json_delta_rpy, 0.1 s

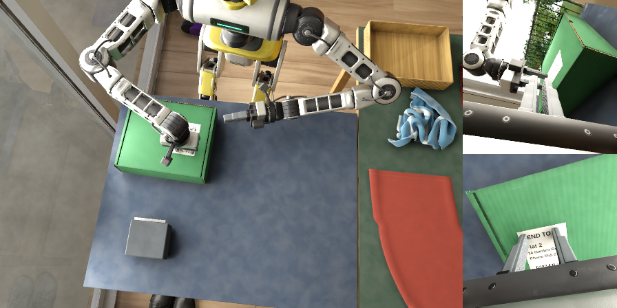R 444 -61 97, 0 0 -100, 12 -99 0, 39. L 316 50 136, 42 -91 -2, -7 -1 -100, 10. Base. Camera 748 191 1220, -28 -8 -96, -27 96 0

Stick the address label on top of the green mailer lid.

{"right": {"position": {"x": -8.6, "y": -1.4, "z": 2.1}}}
